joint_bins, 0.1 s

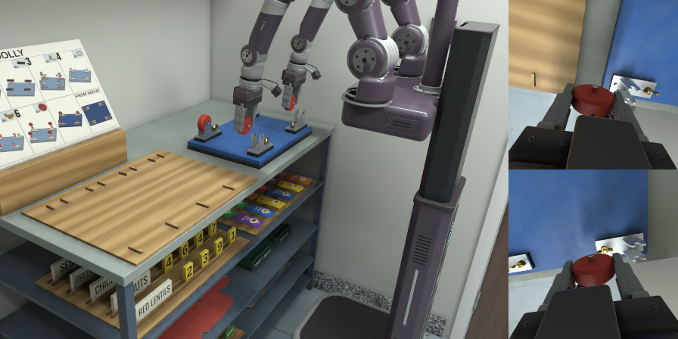R joints -4 24 38 94 -1 17 5, 446 -166 154, 11 0 -99, 0 -100 0, 58. L joints -4 23 39 94 -2 18 6, 444 162 155, 10 0 -99, 1 -100 0, 58. Torso joints 860. Base. Camera -268 1351 634, 45 -79 -42, -86 -51 5

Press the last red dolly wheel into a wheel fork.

128 128 128 128 128 128 128 132 128 128 128 128 128 128 128 132 128 126 114 128
